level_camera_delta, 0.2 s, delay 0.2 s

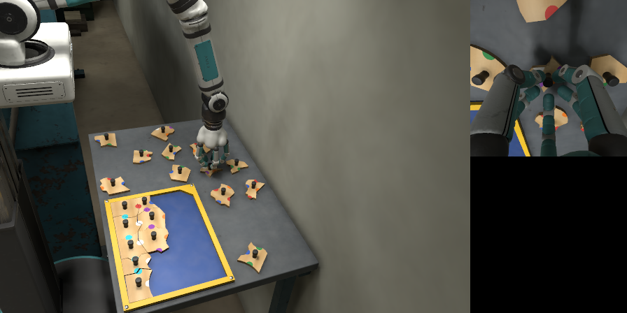R -11 865 1069, 0 100 0, 81 0 -58, 27, tips 0 -21 147, 21 -7 146, 13 18 146, -13 18 146, -20 -7 146. Base. Camera 1751, 5 62 79, 100 -9 0

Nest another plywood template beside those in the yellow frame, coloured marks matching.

R500511500500500500486t500507499i493502500m496494500r504494500l506502500
